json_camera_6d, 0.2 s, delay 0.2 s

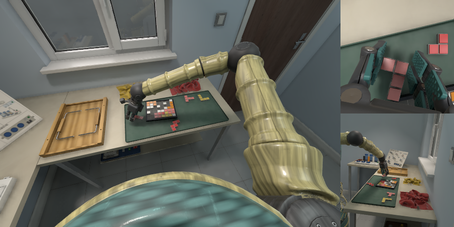R -249 10 832, -38 53 76, 27 -72 64, 48. Camera 702, 0 -66 -75
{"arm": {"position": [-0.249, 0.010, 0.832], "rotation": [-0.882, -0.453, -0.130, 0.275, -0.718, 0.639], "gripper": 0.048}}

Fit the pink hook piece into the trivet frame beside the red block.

{"arm": {"position": [-0.201, -0.027, 0.865], "rotation": [-0.627, -0.764, 0.151, 0.732, -0.511, 0.451], "gripper": 0.038}}
